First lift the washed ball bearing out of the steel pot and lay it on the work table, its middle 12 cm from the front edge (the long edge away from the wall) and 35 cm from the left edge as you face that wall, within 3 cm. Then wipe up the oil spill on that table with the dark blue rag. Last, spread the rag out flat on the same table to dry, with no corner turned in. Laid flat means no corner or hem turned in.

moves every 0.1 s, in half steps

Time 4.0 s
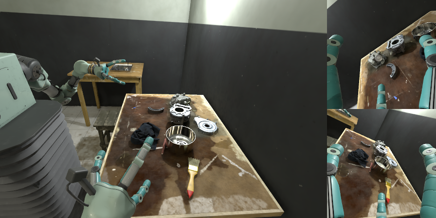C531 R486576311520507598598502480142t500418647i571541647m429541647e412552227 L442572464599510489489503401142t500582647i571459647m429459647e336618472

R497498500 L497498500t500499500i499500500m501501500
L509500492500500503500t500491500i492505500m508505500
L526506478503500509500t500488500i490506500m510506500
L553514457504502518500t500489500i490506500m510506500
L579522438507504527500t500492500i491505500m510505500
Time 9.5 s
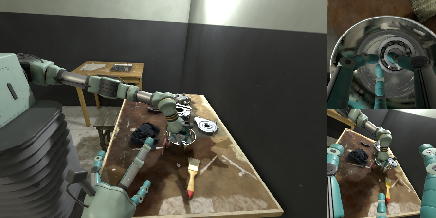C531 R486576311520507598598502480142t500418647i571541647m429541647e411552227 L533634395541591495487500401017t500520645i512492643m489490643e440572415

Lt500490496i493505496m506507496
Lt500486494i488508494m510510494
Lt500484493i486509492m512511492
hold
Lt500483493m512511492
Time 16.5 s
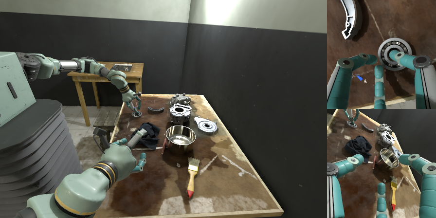C531 R484588341529530591596490472074t500454646i539523647m461523647e422547236 L463630464540591505514500401024t500526647i512489643m488487643e378570496

R488544603472510494500 L494432494497500494500i503499501m497500501
R490542602472512494500 L490424487493502487500i506499502m494500502
R490540604472510494500e568502590 L485424479488504479500i508499503m493500503
R490542604472510494500e565512593 L479426470484506471500m493500502
R487544604473510495500e563518603 L477430464479508467500i505499502m495500502
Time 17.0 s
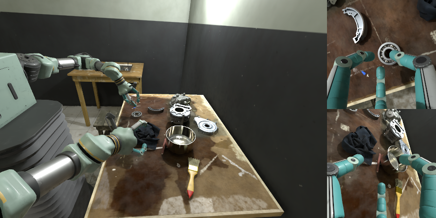C531 R482598364537547580593480469074t500454646i539523647m461523647e436543253 L461614460552585498511491401032t500526647i520488646m481487646e372565499

R488544603473510495500e559524607 L475430463478508466500
R490540604475510494500 L475434463478508466500
R490540604473510492500e549534622 L481442469482506470500i501500500
R490542604473510492500 L485458476486506477500
R490544604472512494500 L490474484492504486500
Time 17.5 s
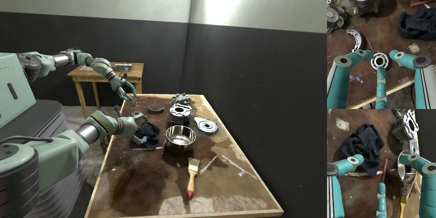C531 R481609386545560567590470467074t500454646i539523647m461523647e447549278 L457602453569571484502476403035t500526647i522487647m478487647e359558501

R491540600473510495500e526524642
R490534588477510494500
R492524566483506497500
R494514537
R497502514496502499500
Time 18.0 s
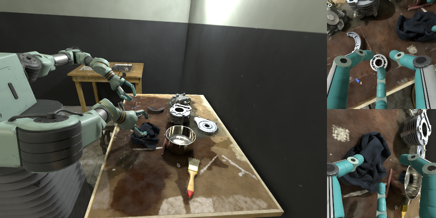C531 R479616401549567555587463467074t500454646i539523647m461523647e451552302 L457602453570569483501475403035t500526647i522487647m478487647e357557502

hold
hold
hold
hold
R499498499
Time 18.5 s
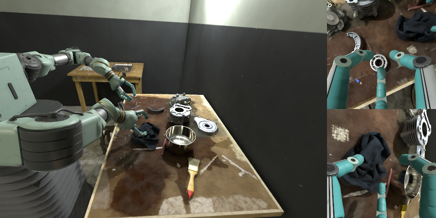C531 R479616402550567555587463467074t500454646i539523647m461523647e451552303 L457602453570569483501475403035t500526647i522487647m478487647e357557502

hold
L497494497
R500498497
hold
hold
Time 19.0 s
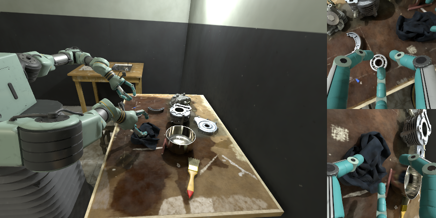C531 R480616401550567555587463467074t500454646i539523647m461523647e451553303 L457601453570569483501475403035t500526647i522487647m478487647e357557502

hold
R504508504
R510522513
R519542523
R524556527
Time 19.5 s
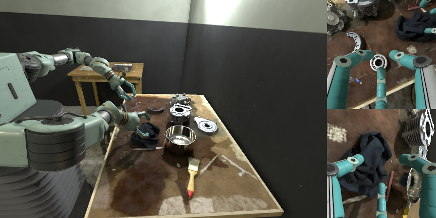C531 R482620404550567555587463467074t500454646i539523647m461523647e451556305 L457601453570569483501475403035t500526647i522487647m478487647e357557502

R519562523e495548538
R511558514t500504500i496498500m504498500
R504540504t500505500
R500522500i496498500
R499508496t500505500i496497500m504497500
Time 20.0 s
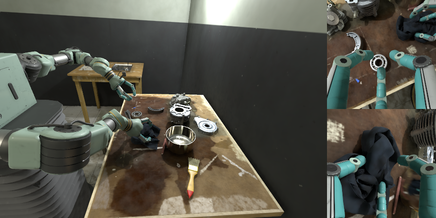C531 R485631407550567555587463467066t500459646i536521647m464521647e450564309 L457601453570569483501475403035t500526647i522487647m478487647e357557502

R496504496t500505500i496497500m504497500
R494502494t500505500i496497500m504497500
R494500494t500505500i495498500m504498500
R494500494t500505500i495498500m504498500
R494498494t500505500i495498500m504498500
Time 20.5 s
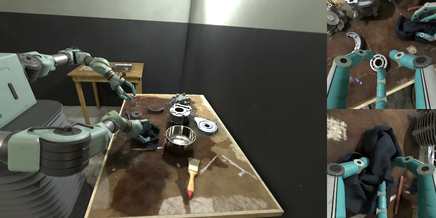C531 R484631406550567555587463467052t500467646i529517647m470517647e450565309 L457601453570569483501475403035t500526647i522487647m478487647e357557502

R494500494t500505500i496497500m504497500
R494500494t500505500i496497500m504497500
R494500494t500505500i496497500m504497500
R494500494t500505500i496498500m504498500
R494500494t500505500i496498500m504498500
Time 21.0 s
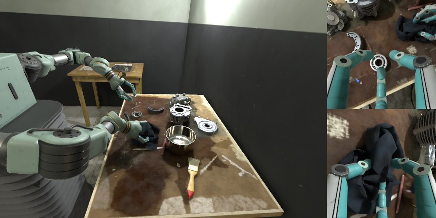C531 R483632405550567555587463467038t500474646i524513647m476514647e450566308 L457601453570569483501475403035t500526647i522487647m478487647e357557502

Rt500504500i496498500m504498500
R494500494t500504500i496498500m504497500
R494500494t500505500i496498500m504497500
R494500494i496497500m504497500
R494500494t500505500i496497500m505498500
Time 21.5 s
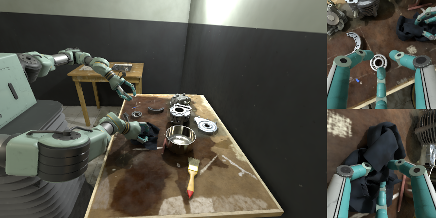C531 R482633405550567555587463467025t500481646i518510647m481511647e449567307 L457601453570569483501475403035t500526647i522487647m478487647e357557502

Rt500505500i495497500m505498500
Ri495498500m505497500
R497498497t500505500i495498500m505497500
Rt500505500i495497500m505497500
Rt500505500i495497500m505497500
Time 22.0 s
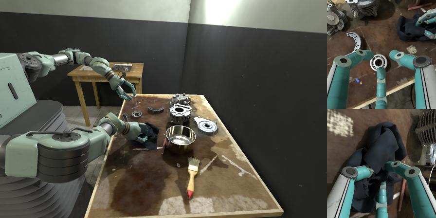C531 R482633404550567555587463467011t500488647i512507647m487508647e449567306 L457601453570569483501475403035t500526647i522487647m478487647e357557502

Rt500505500i495497500m505497500
Rt500505500i494497499m505496499
Rt500506500i494496499m506496499
Rt500507499i493496499m506496499
Rt500502499m506496499
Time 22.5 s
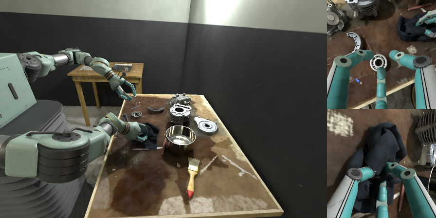C531 R482633404550567555587463467005t500491649i509506649m491507649e449567306 L457601453570569483501475403035t500526647i522487647m478487647e357557502

Ri492494498m503497498
R496498493t500512494i487491492m513491492
R489498480t500521489i478487483m522486484
R481500463500502500500t500528484i470483474m530482476e496524462
R470500443501504499500e493536440
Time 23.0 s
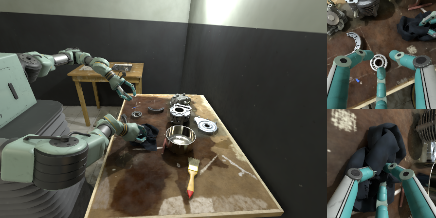C531 R480633401550567555586463466002t500491648i507506649m492506648e449568304 L457601453570569483501475403035t500526647i522487647m478487647e357557502

R462502431t500526484m529482476e487548426
R457502424501504499500e482552420
R457504424501504499500
R459504423501504499500e474548422
R459504423501504499500e470546423
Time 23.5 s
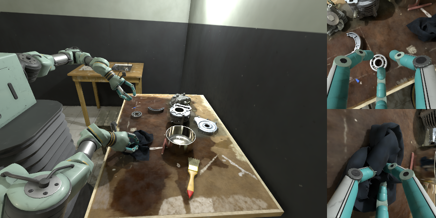C531 R472634385552566554585462463002t500492648i507506649m492506648e446578287 L457601452570569483501475403035t500526647i522487647m478487647e357557502

R459502423501504499500
R455502427500504500500
R449502433e466532436
R450502434500502500500e461536434
R463500430
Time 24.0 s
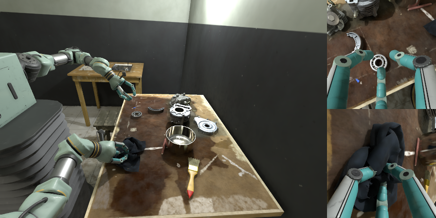C531 R462635370554566553584462462002t500492648i507506649m492506648e438586271 L457601453570569483501475403035t500526647i522487647m478487647e357557502

R484500423
R510498424
R531498437
R553498463e496468470
R558498497e514472503
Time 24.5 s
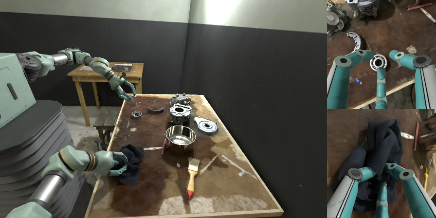C531 R467635357554566553584462461002t500492648i507506649m492506648e432584257 L457601452570569483501475403035t500526647i522487647m478487647e357557502

R552498533e529482539
R530498560
R504498574
R479498570
R455498557
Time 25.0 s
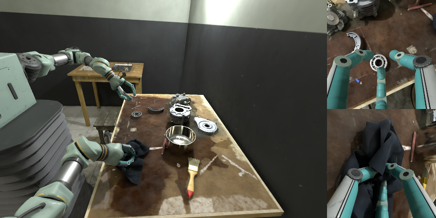C531 R470635370554566553584462461002t500492648i507506649m492507648e438584268 L457601453570569483501475403035t500526647i522487647m478487647e357557502

R440498530e502526531
R434498495e490520498
R444500462e482510467
R463498436
R489498425
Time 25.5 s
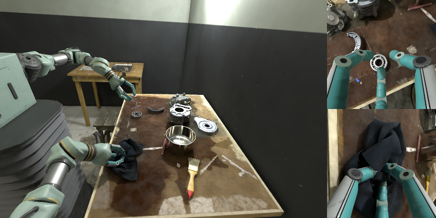C531 R459635366554566553584462461002t500492648i507506649m492506648e436588267 L457601453570569483501475403035t500526647i522487647m478487647e357557502

R514498425
R538498441
R554498470e500468475
R558498505e518474513
R547498540t500524486i473483478m527483479e530486543
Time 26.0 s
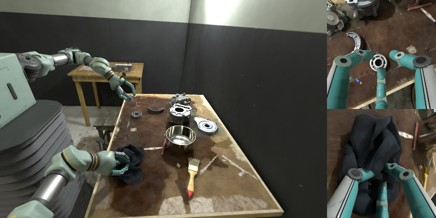C531 R468635358554566553584462461002t500492648i507506649m492506648e433583258 L457601452570569483501475403035t500526647i522487647m478487647e357557502

R526498564t500518490i480487485m520487486e533502563
R499498574t500517491i482488487m518488488e528516573
R473498567t500514493i484489489m516489490e522522565
R450498551
R439498523t500517491i481487486m518487487
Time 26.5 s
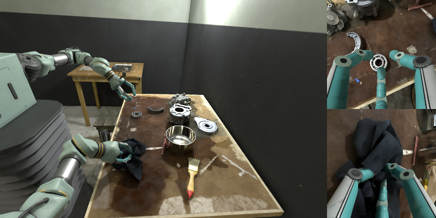C531 R466635372554566553584462461003t500492648i507506649m492507648e439585271 L457601453570569483501475403035t500526647i522487647m478487647e357557502

R435498488t500519489i479486484m521486485
R448498455t500521488i476484482m523484483
R467498432t500523486i474483479m526483480e473496434
R494498425t500522487i475483480m525484481e474480427
R521498427t500521488i476484482m523484483e477468430
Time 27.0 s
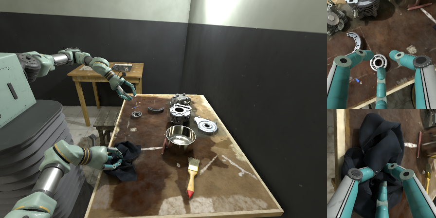C531 R458635362554566553584462461002t500492648i507506649m492507648e434587263 L457601452570569483501475403035t500526647i522487647m478487647e357557502

R542498446t500522487i475484480m525484481e487466449
R556498477i475483480m525483481e502470482
R555498514e518482519
R543498547t500523486i474483479m526483480e530494549
R520498567e533506566
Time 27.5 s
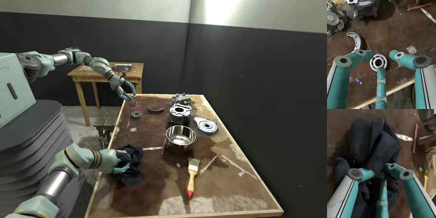C531 R468635362554566553584462461002t500492648i507506649m492507648e435582260 L457601452570569483501475403035t500526647i522487647m478487647e357557502

R495498575t500524485i472482477m528482478e528518573
R469498566t500520489i478485483m522485484e519524565
R444498546t500515492i483488488m517488489e508530548
R435498516t500516491i482487487m518487488e491536517
R437498481t500516492i482488488m517488489e472544480
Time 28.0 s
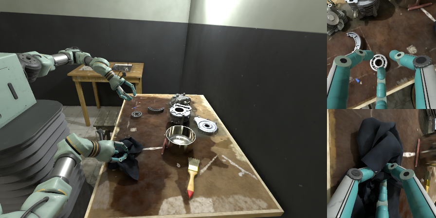C531 R460635372554566553584462462003t500492648i507506649m492507648e438587272 L457601453570569483501475403035t500526647i522487647m478487647e357557502

R453498448t500516491i481487487m518487488
R474500427t500519489i479486484m521486485
R500498422t500521488i476484482m523484483
R527498430t500520489i477485483m522485484
R546498453t500521488i476484482m523484483
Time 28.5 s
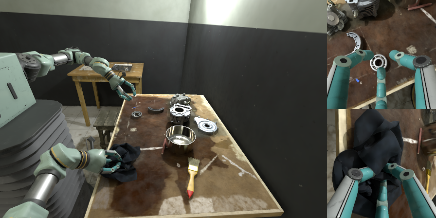C531 R458635358554566553584462461002t500492648i507506649m492507648e431589259 L457601452570569483501475403035t500526647i522487647m478487647e357557502

R558498485t500520489i477485483m522485484
R553498524t500519489i479486484m521486485e526480527
R537498553t500518490i480486485m520486486
R512498569t500514493i484489489m516489490
R486498575
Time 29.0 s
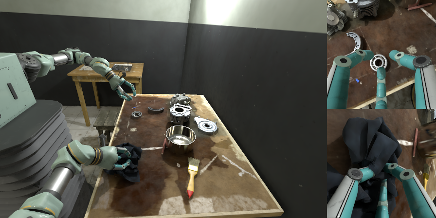C531 R467635365554566553584462461003t500492648i507506649m492507648e435586263 L457601453570569483501475403035t500526647i522487647m478487647e357557502

R468498565
R457498547t500516491i481487487m518487488e510524551
R460498528t500519489i479485484m521486485e505516531
R473498512t500521488i476484482m523484483
Rt500516492i482488488m517488489
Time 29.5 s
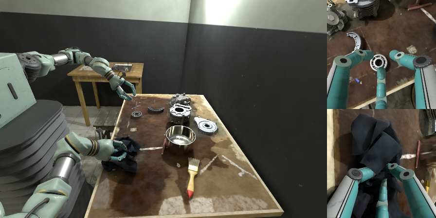C531 R460635374554566553584462461002t500492648i507506649m492507648e437591273 L457601453570569483501475403035t500526647i522487647m478487647e357557502

R494498500t500514493i484488489m516488490
Rt500515492i483488488m516488489
Rt500514493i484488489m516489490
hold
hold
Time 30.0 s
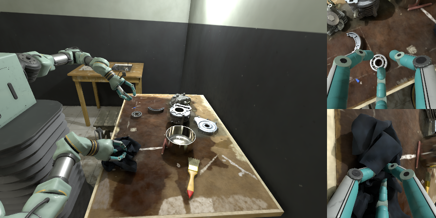C531 R460635374554566553584462461003t500492648i507506649m492507648e437591273 L457601453570569483501475403035t500526647i522487647m478487647e357557502

R503486494
R509470492501500499500
R519446485503500497500
R523430481
R527418476503500497500t500515492i483488488m517488489e516436473
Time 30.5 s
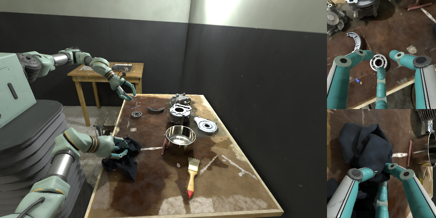C531 R463626372555565553584462461003t500492648i507506649m492507648e438587271 L457601453570569483501475403035t500526647i522487647m478487647e357557502

R527416476503500497500e515434472
R527412476504500496500t500516491i482488487m518488488e512432472
R526410478i482487487m518487488e510430473
R523406478504500496500t500517491i481487486m519487487e508428473
R522402479504500496500
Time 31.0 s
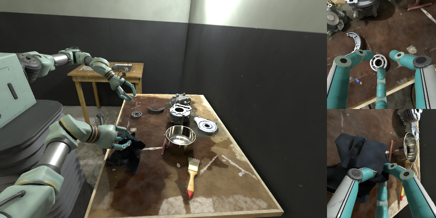C531 R469608367556562555583461460003t500492648i507506649m492507648e440572265 L457601453570569483501475403035t500526647i522487647m478487647e357557502

R520398481504500496500t500517490i480486485m520486486
R517394480504500496500t500518490
R516390482504500496500i479486485
R516390482504500496500t500519489i479485484m521486485
R517388483504500496500i478485483m522485484
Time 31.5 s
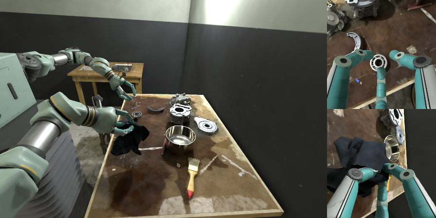C531 R473585363558558557582459459003t500492648i507506649m492507648e440556260 L457601453570569483501475403035t500526647i522487647m478487647e357557502

R517392483504500496500e490424484
R513406485t500520489i477485483
R509428489503500497500t500520488i477484482m523484483
R504456493t500521488i476484482
Ri476484481m524484482
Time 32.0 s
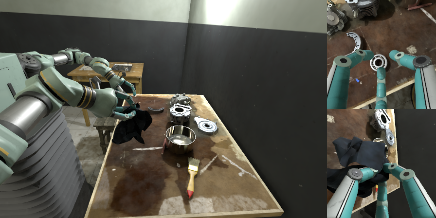C531 R476569361559556558581458458002t500492648i507506649m492507648e438543257 L457601453570569483501475403035t500526647i522487647m478487647e357557502

R499494496t500521487
Rt500522487i475483480m525483481
hold
Rt500523486i474483479m526483480
hold
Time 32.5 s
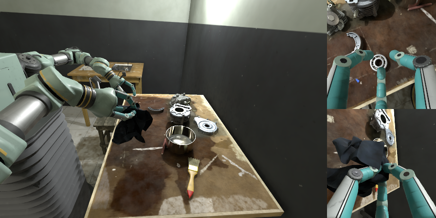C531 R476569361559556558581458458002t500492648i507506649m492507648e438543257 L457601453570569483501475403035t500526647i522487647m478487647e357557502

Ri473482478m527482479
Rt500524485i473482477m527482478
Ri472482477
Ri472481476m528482477
Rt500525484i471481476m528481477
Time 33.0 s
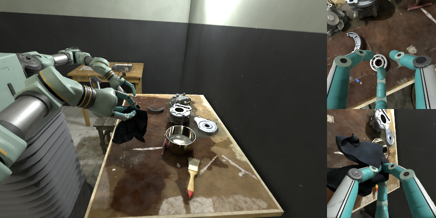C531 R476569361559556558581458458002t500492648i507506649m492507648e438543257 L457601453570569483501475403035t500526647i522487647m478487647e357557502

Ri471481475m529481476
hold
hold
hold
hold
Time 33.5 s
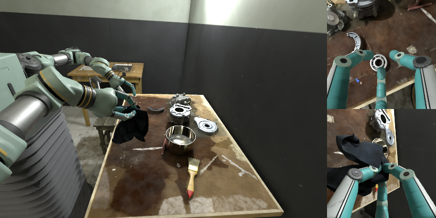C531 R476569361559556558581458458002t500492648i507506649m492507648e438543257 L457601453570569483501475403035t500526647i522487647m478487647e357557502

hold
hold
hold
hold
hold
